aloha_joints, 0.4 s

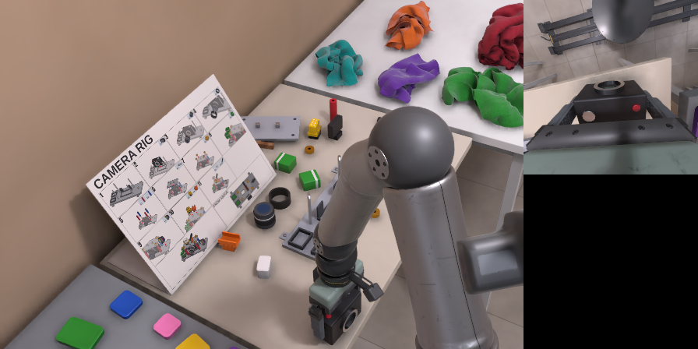R joints 31 19 3 139 -2 22 -19, 328 -160 38, 0 0 -100, 14 99 0, 110. Torso joints 486. Base. Camera -17 444 1063, 46 -57 -68, -83 -55 -10
[0.547, 0.338, 0.044, 2.426, -0.038, 0.379, -0.332, 1.00, 0.486, 0.000, 0.000, 0.000]

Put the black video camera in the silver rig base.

[0.547, 0.341, 0.044, 2.427, -0.039, 0.375, -0.332, 1.00, 0.486, 0.000, 0.000, 0.000]
